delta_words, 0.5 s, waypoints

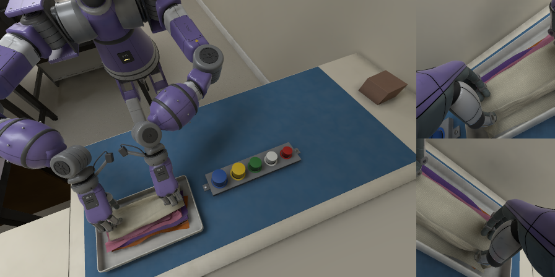R -347 627 130, -1 100 -1, 35 0 -94, 30, tips 15 24 125, 21 69 126, 4 69 125, -13 69 121. L -181 619 189, 1 100 -1, -36 1 93, 30, tips 15 -24 124, 21 -70 125, 4 -69 125, -13 -69 122. Base. Camera 674, -7 84 53, 100 9 0

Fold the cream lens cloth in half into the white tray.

R right 7 up 34 near 16 open 1t500500500i500500500m500499500r500500500 L right 6 up 28 near 15 tipaway 0 open 1t500500500i500500500m500499500r500500500
